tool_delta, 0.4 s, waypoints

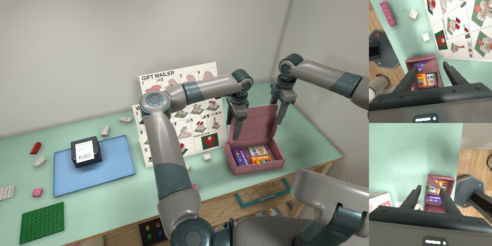R 392 770 828, 0 100 0, 17 0 -99, 62. L 203 809 787, -1 100 0, -16 0 99, 84. Base. Camera 987, -1 70 72, 100 1 0

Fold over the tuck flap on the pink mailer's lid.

R447496471500500500500 L541471529500488500500
